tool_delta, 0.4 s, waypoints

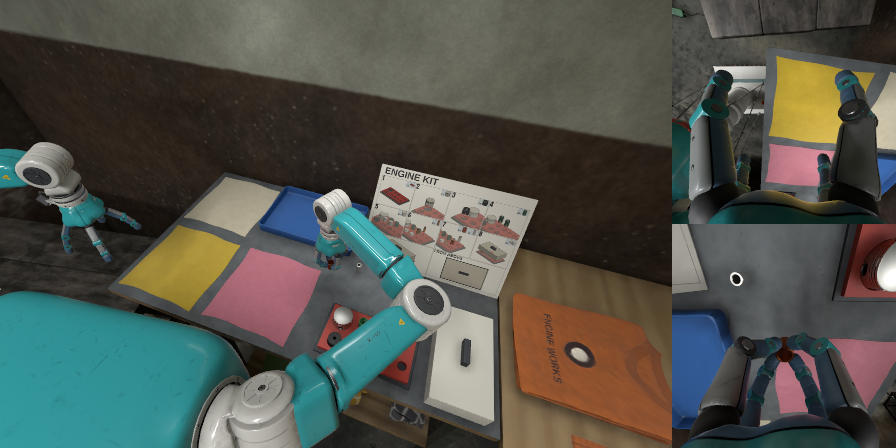R 7 696 513, 1 100 0, -91 1 -40, 15, tips 0 -12 123, 14 0 123, 0 16 122, -14 0 123. L -553 580 490, 0 100 0, -54 0 84, 126, tips 0 73 123, 73 0 123, 0 -73 123, -73 0 123. Base. Camera 782, 2 72 69, 100 -3 0

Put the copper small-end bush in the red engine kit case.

R663470498499501500485t500507496i487500493m500489495r514500493 L500500500
